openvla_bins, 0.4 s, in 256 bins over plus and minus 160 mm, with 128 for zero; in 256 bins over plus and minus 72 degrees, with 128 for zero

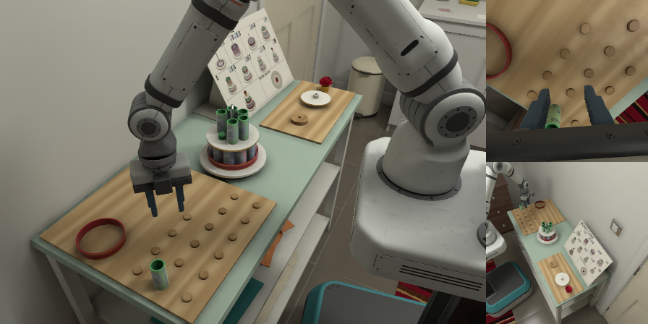R -158 95 795, 1 78 62, 97 -17 20, 44. Base. Camera 1447, 0 -79 -62

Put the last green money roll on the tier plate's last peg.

121 176 87 128 111 115 102 128 128 128
